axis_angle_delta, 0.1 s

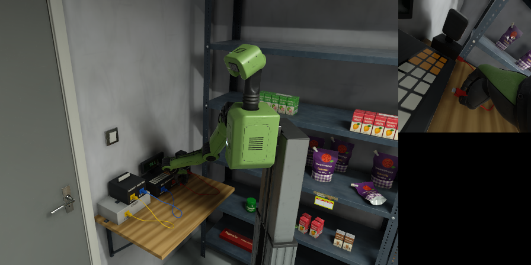R 306 -549 49, -4 -5 -100, -74 -67 6, 11, tips 16 37 123, 21 64 126, 4 61 125, -13 58 122. Base. Camera 366 1076 1057, -10 -92 -38, -99 10 1

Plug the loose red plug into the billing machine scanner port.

position: 1.2 -1.2 0.0; rotation: 0.68 -0.73 -0.05 1.2; gripper: 0.0; thumb: 0.1 1.7 -0.7; index: -0.1 -1.4 -0.4; middle: 0.0 -0.5 -0.2; ring: 0.0 -0.1 0.0
